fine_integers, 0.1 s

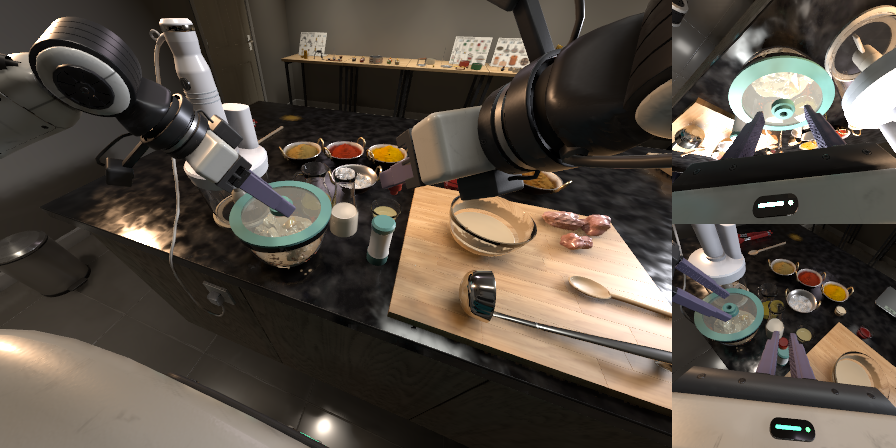R 443 41 228, 57 47 -67, 64 -77 1, 18. L 425 251 148, 48 -26 -84, 48 88 0, 75. Base. Head 20 44. Camera 147 28 406, 68 25 -69, 34 -94 0
44260,4143,22821,-24880,-9106,-11040,1813,42473,25148,14827,6415,24981,-1908,7457,0,0,0,3480,7673

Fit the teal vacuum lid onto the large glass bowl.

44187,7942,22902,-24297,-9841,-10754,0,40754,26194,16656,6435,24983,-1912,7457,-1,1,1,3473,7673
